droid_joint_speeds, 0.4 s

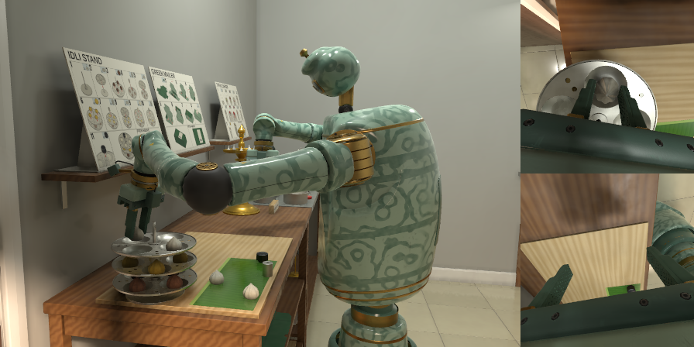R joints 100 81 -79 125 -113 112 95, 384 -331 193, 0 17 -99, -100 -7 -1, 110. L joints 89 43 -72 95 109 -108 67, 583 224 159, 24 -7 -97, -28 -96 0, 34. Torso joints 270. Base. Camera 73 1203 448, 20 -97 -14, -98 -20 1

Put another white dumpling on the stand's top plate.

[0.00, 0.00, 0.00, 0.00, 0.00, 0.00, 0.00, 0.00, -0.01, 0.01, 0.01, 0.00, 0.00, 0.02, -0.02, 0.62, 0.000, 0.000, 0.000, 0.000]
